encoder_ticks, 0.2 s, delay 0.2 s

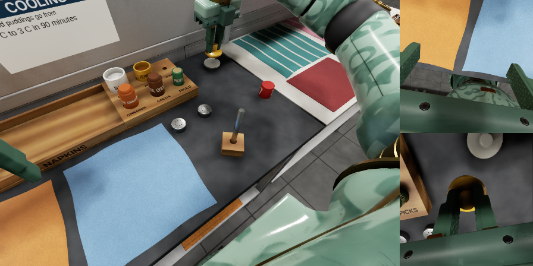R joints 98 53 -65 86 129 -131 77, 596 -362 107, 9 1 -100, 1 -100 -1, 18. L joints 138 41 -94 126 155 -109 120, 388 138 181, 0 0 -100, 0 -100 0, 110. Torso joints 184. Base. Head -34 54. Camera 198 -41 386, 48 -33 -81, -57 -82 0
3168,2654,1311,3022,3517,556,2925,18,3620,2509,983,3483,3812,804,3413,110,184,0,0,2048,1656,2666

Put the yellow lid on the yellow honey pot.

3219,2492,1276,2892,3495,553,2959,14,3620,2510,983,3483,3812,804,3412,110,184,0,0,2048,1656,2666
